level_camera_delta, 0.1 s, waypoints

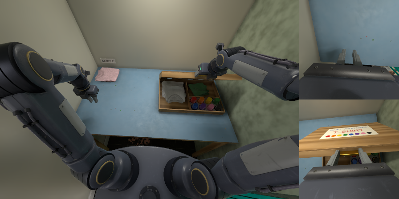R 293 430 465, 3 85 53, 100 0 -6, 60. L -343 567 387, 0 100 0, 100 0 -6, 22. Base. Head 5 55. Camera 708, 0 82 57, 100 0 0

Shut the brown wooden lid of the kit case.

R501512490498500501494 L500500500500498500501 B500500500 E499500
